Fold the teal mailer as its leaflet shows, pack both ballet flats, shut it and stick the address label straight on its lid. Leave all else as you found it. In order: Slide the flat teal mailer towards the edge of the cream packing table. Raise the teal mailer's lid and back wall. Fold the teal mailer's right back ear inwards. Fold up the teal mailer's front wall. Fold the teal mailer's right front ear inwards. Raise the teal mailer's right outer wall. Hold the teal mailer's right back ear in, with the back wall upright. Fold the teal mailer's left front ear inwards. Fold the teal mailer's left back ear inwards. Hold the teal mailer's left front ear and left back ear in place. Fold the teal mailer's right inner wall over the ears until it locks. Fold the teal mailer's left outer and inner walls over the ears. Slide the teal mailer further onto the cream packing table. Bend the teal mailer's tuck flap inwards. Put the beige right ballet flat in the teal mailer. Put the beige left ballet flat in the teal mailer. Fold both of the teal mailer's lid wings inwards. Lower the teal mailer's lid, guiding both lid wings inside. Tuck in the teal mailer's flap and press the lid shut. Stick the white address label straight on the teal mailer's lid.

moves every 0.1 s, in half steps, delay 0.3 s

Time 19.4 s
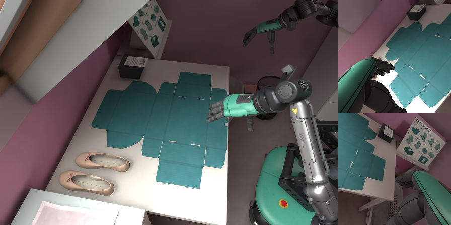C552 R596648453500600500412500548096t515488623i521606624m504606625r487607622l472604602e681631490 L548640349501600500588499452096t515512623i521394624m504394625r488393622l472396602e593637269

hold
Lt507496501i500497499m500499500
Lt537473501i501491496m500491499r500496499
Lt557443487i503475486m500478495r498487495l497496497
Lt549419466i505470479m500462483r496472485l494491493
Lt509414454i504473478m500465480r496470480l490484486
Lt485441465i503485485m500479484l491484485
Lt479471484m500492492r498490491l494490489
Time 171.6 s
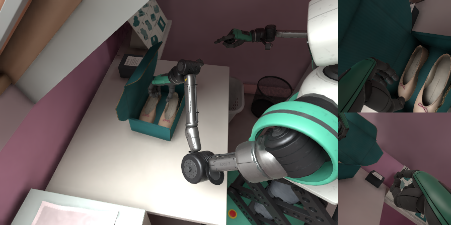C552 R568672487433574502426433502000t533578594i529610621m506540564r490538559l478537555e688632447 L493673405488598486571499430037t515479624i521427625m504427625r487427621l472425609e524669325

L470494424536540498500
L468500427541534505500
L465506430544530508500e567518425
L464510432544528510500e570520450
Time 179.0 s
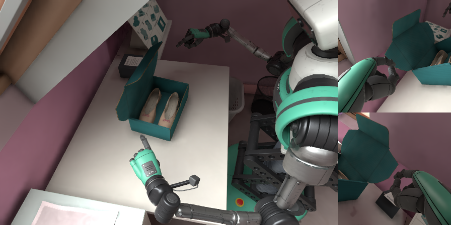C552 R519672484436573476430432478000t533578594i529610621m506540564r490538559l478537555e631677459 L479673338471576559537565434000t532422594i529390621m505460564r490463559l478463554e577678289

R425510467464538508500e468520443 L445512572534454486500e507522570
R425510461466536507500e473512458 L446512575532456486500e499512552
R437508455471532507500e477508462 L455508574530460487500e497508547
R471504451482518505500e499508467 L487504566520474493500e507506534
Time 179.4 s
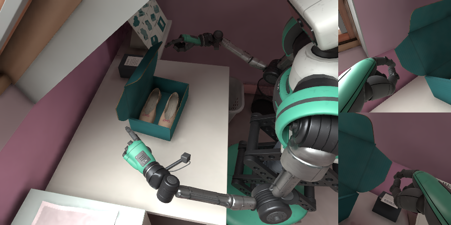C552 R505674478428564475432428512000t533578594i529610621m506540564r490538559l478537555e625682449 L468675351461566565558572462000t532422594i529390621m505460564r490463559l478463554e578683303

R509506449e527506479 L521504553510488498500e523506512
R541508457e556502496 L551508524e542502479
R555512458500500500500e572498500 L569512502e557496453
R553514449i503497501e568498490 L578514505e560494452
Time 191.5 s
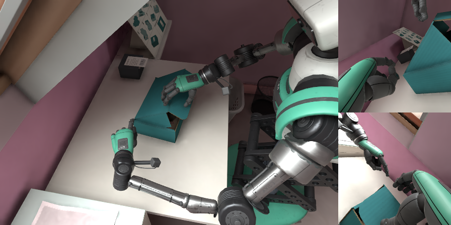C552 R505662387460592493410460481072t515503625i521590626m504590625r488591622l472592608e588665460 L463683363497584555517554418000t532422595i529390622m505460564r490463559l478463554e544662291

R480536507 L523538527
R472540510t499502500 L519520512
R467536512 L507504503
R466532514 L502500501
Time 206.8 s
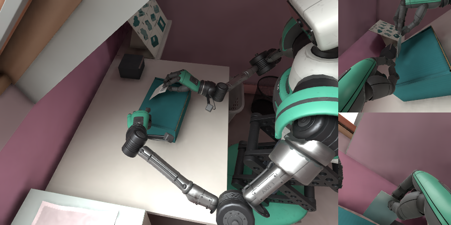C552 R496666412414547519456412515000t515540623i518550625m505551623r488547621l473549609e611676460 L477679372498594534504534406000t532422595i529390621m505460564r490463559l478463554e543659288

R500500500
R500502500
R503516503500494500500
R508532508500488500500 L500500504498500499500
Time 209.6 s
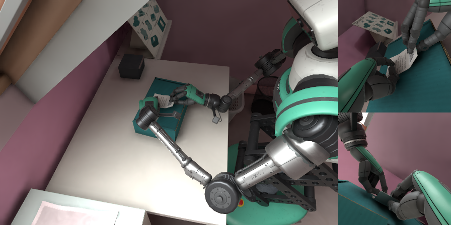C552 R503683410413547514454412513000t516540623i521550625m505551624r488547621l473549609e617677459 L484691398499597526505526403000t532422595i528387621m505460564r490463559l478463554e539663303

hold
L505508498i503511503
hold
Rt501511496i499491496m500496498 Li503511504
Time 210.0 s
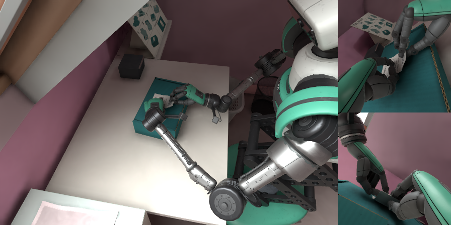C552 R502683410413547514454412513000t516540623i521550625m505551624r488547621l473549609e617677459 L489692397498597526505526404000t532422595i527387620m505460564r490463559l478463554e542664299

Rt500504499i500497499m500499499 Li503512504
Rt500499500i500501500m500501500r500501500 Li503512504
Rt500499500i500501500m500501500r500502500l500502500 Li503513504
Rt500499500i500502500m500502500r500503500l500503500
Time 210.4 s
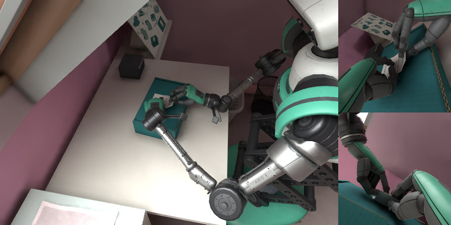C552 R502683410413547514454412513000t516540624i520550625m505551624r488547621l473549609e617677459 L489691397499597526506526404000t532422595i528388620m505460564r490463559l478463554e542664299

Rt500499499i500503500m500503500r500503500l500504500
Rt500495500i500507500m500507501r500507500l500507500
Rt499493500i500509500m500507501r500510501l500511500 Li502512504
Rt499492500m500506501r500510501
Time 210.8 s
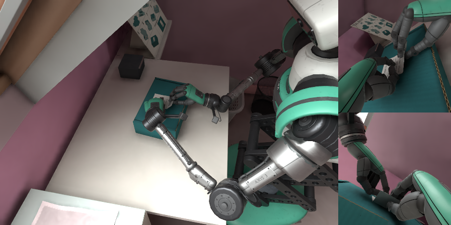C552 R502683410413547514455412513000t516537624i521552625m505553624r488550621l473551609e617677459 L489691397499597526506526404000t532422595i529389621m505460564r490463559l478463554e542664299

Rt499493500l500506500 Li501512503
Li501512503
R499500502t499497501
hold
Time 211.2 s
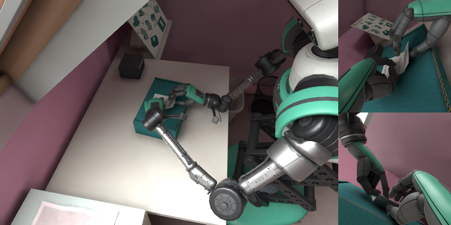C552 R502683410413547514455412513016t516530624i521561625m505560625r488560621l473562609e617677459 L489691397499597526505526404000t532422595i530390621m505460564r490463559l478463554e542664299

Rt498500501r499500500
Li500511503
Rt498501500
hold
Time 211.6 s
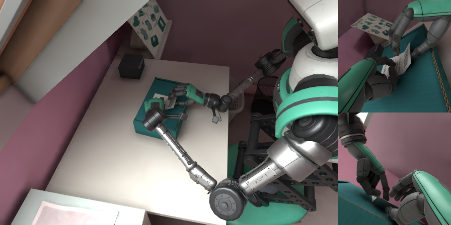C552 R502683410413547514455412513019t516527624i521561625m505561625r488562622l473564609e617677459 L489691397499597526505526404000t532422595i530391621m505460564r490463559l478463554e542664299

Rt498501500
R500498500t498501500 Li499510503
Rt498501500
R512498497t498502499 Li499509503
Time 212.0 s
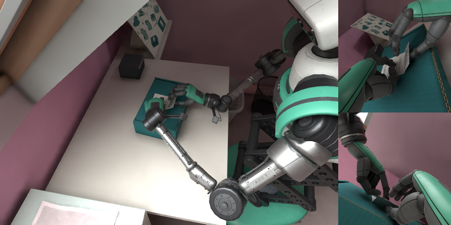C552 R502683410413547514454412513019t515528625i521561625m505561625r487562622l473564609e617677459 L489691397499597526505526404000t532422595i530391621m505460564r490463559l478463554e542664299

R525498491
R533496490t499503499e516498509
R534494493t501502500 Li497508503
R532482501t501502500
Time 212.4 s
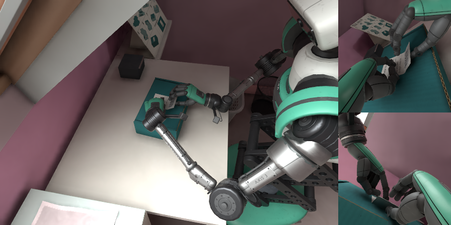C552 R504683409413547514455412513018t514528625i521561625m505561625r487562622l473564609e618677459 L490691397499597526505526404000t532422595i531392622m505460564r490463559l478463554e542664299

R533470510t501502500 L502510496
R529466515 L514510493i497508503
R523468512 L526510490
R514480508 L534510486i499508503
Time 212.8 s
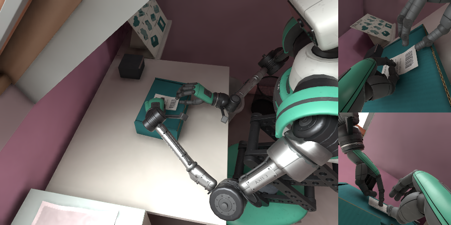C552 R512679408413547514455412513015t514531624i521561625m505561625r487562622l473564609e622676461 L490691397499596526504526404000t532422595i530391622m505460564r490463559l478463554e542664299

L539510486i501508502
L539510486i502507502
L539510486
L539510486i502508502
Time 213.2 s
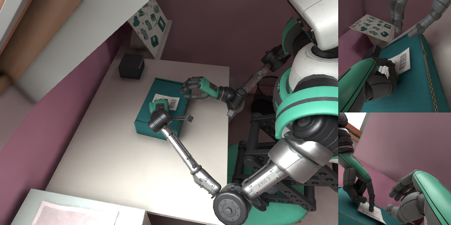C552 R516674411413547514454412513014t514532624i521561625m505561625r487562622l473564609e626674465 L495691395499597526505526404000t532422595i526390622m505460564r490463559l478463554e545665295

L536510487i503508502
L524510491
L511508496i503508503
hold
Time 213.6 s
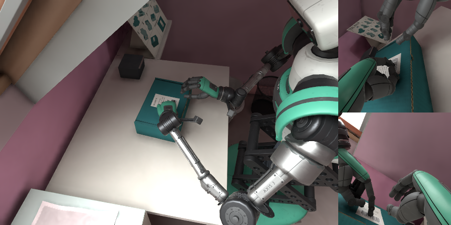C552 R516674411413547514455412513014t514532624i521561625m505561625r487562622l473564609e626674465 L503692393499597526505526404000t532422595i527390621m505460564r490463559l478463554e549665290

Li503508503
L501506498
L488490503i503507502
L470476509
L440478518i500505501
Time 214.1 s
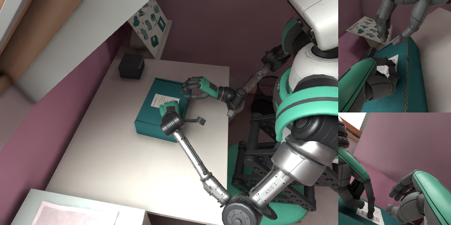C552 R516674411413547514455412513014t514532624i521561625m505561625r487562622l473564609e626674465 L504692392499597526506526404000t532422595i528391622m505460564r490463559l478463554e550665288

L419490526i499496499
L416502527i498493498
L428508521
L455518513
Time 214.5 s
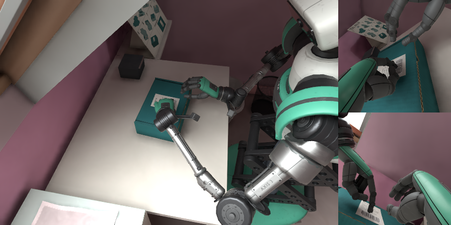C552 R516674411413547514455412513014t514532624i521561625m505561625r487562622l473564609e626674465 L497688394499597524505524403000t532422595i531398624m505460564r490463559l478463554e545664293

L482524505
L496518500
hold
Li498502501
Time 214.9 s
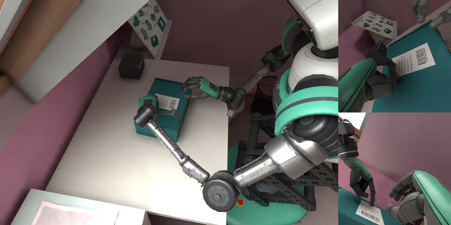C552 R516674411413547514455412513014t514532624i521561625m505561625r487562622l473564609e626674465 L482690399500597524504524403000t532422595i529390622m505460564r490463559l478463554e538662304

Li498503501
Li497503501
Li497504501
R498498504t501497500i500503500m499504500r500503500l500503500 L501506498i497504502
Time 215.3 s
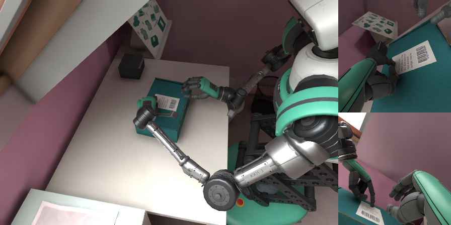C552 R516674411413547514455412513014t514532624i521561625m505561625r487562622l473564609e626674465 L482691399499597526504526403000t532422595i530388621m505460564r490463559l478463554e538662305

R502490520t501491500i500509500m499509500r500509500l500509500 L500484491
R507478544t500486500i500514500m500514500r501512500l500512500 L500458480497496501500
R510470572500498500500t500483500i500516500m500516500r500516500l500516500 L507440449504492502500
R512468592502496501500t500483500i500517500m500517500r500518500l500517500 L518440414508486501500i501499499
R508474603503494499500t500482500i500517500m500517500r500518500l500517498e535412580 L525450391513482501500
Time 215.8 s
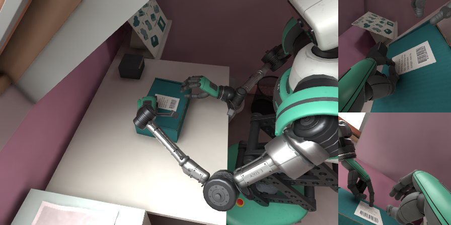C552 R516673413413547514455412513021t515529624i521565625m504565625r487565622l473567609e626673467 L482690398499597525504525403000t532422595i528390621m505460564r490463559l478463554e538662304

R502482612503494499500t500482500i500517500m500517500r500517500l500514496e535400576 L527456381514482502500
R499488617504492500500t500483499i500517499m500517500r500516500l500510496e536396563 L526460378514480502500i501499500
R500490616504492500500t500486499i500513499m500514500l500508496e533398549 L526462385514480502500
R499490613504492500500r500509499l499508496 L523468407511486500500
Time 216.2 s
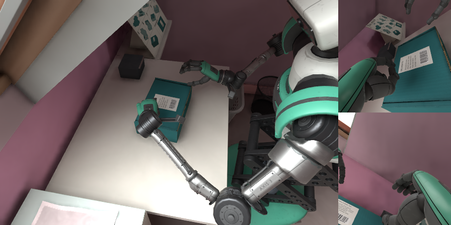C552 R518667431413547511454412511064t515507624i521587626m504587625r487587622l472590609e633659482 L484678382495595530513531406000t532422595i528391621m505460564r490463559l478463554e545660287

R499488608502492501500 L516476433508490501500
R499494589503494499500r500503500 L507490464
R500496561503496499500 L501498487
R499496532500498500500
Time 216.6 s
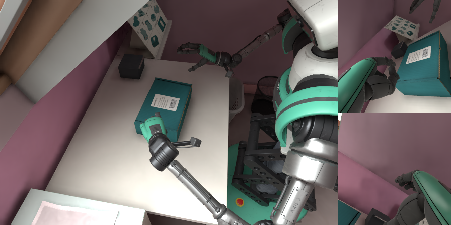C552 R518664456412547507453412504096t515489623i521605625m504605626r487604622l472601604e640637493 L489670358488591539525541412000t532422595i529390621m505460564r490463559l478463554e561653266

hold
hold
hold
hold
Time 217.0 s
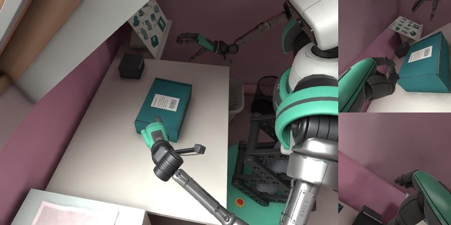C552 R517663470412547504453412502096t515488623i521604625m504606626r487607622l472604602e643627495 L490669354487591540527542414000t532422595i529390621m505460564r490463559l478463554e566652264

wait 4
Lt500502502i499500500
Lt499516516i497501501m500501512r500501504l501500501
Lt494543529i495502502m500490540r500501528l502505512
Lt488568527i494504502m499459556r497472558l500494541
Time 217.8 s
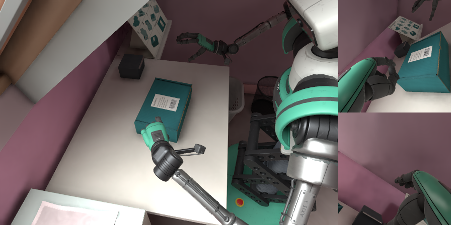C552 R517663470412547504453412502096t515488623i521604625m504606626r487607622l472604602e643627495 L490669354487591540527542414000t532422595i529390621m505460564r490463559l478463554e565652264

Lt485571512i495504502m499436544r497437555l495460552
Lt488549500m499446519r498437531l492428531
Lt494525495m499471502r500462505l495445507
Lt498509497m500490499r500483498
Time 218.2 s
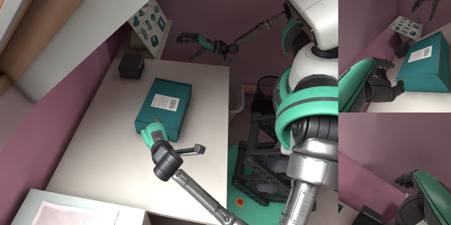C552 R517663470412547504453412502096t515488623i521604625m504606626r487607622l472604602e643627495 L490669354487591540527542413026t527462624i524392623m505450606r490463592l478469572e565652264

Lt499503499r500491498l500492496
hold
hold
hold
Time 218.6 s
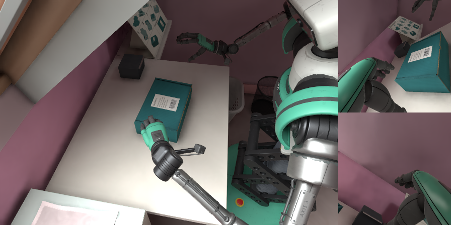C552 R517663470412547504453412502096t515488623i521604625m504606626r487607622l472604602e643627495 L490669354487591540527542414096t516511623i521394624m504395625r488399623l473403606e565652264

hold
hold
hold
hold
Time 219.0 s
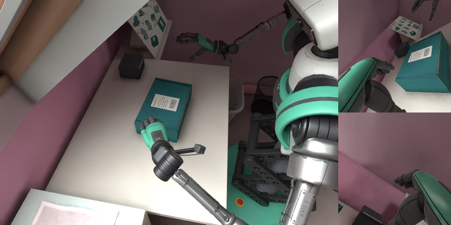C552 R517663470412547504453412502096t515488623i521604625m504606626r487607622l472604602e643627495 L490669354487591540527542414096t515512623i521394624m504394625r488393621l472396602e565652264

hold
hold
hold
hold
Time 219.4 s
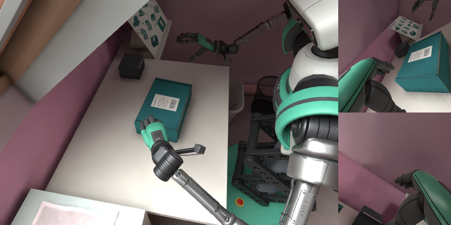C552 R517663470412547504453412502096t515488623i521604625m504606626r487607622l472604602e643627495 L490669354487591540527542414096t515513623i521394624m504394625r488393621l472396602e565652264

hold
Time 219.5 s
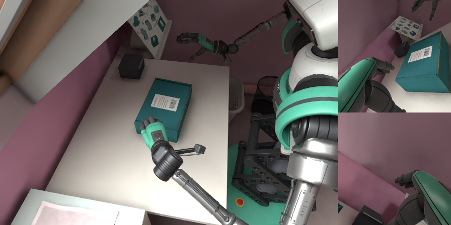C552 R517663470412547504453412502096t515488623i521604625m504606626r487607622l472604602e643627495 L490669354487591540527542414096t515513623i521394624m504394625r488393621l472396602e565652264

hold
hold
hold
hold
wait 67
done
